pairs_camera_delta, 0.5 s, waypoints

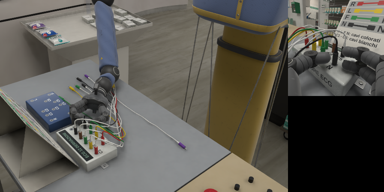R -225 100 1257, -17 55 -82, -98 -16 9, 22, tips 0 -22 159, 15 21 160, -15 23 160. Base. Camera 836, 3 -84 -54

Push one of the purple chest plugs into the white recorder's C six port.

position x=+3 y=-13 z=+10 rotation rx=-0.2 ry=+0.1 rz=-0.3 grip=-1 thumb thumb_x=+0 thumb_y=+0 thumb_z=+0 index index_x=+0 index_y=+0 index_z=+0 middle middle_x=+0 middle_y=-3 middle_z=+0 | base forward=+0 left=+1 turn_left=+0.0
